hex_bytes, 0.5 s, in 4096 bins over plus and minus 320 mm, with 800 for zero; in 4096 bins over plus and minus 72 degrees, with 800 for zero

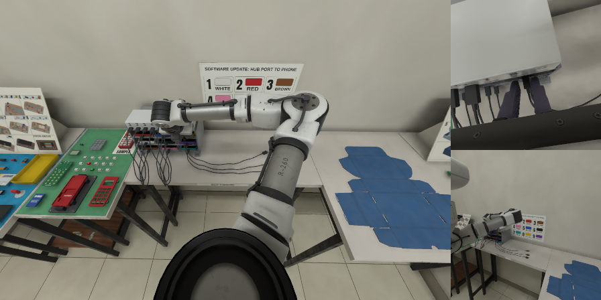R -176 480 500, 0 86 50, 100 1 -1, 20. Base. Head 0 49. Camera 615, 0 75 66, 100 0 0

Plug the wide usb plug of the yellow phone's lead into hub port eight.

7979AB6EF7727A3931BAF800800800800800
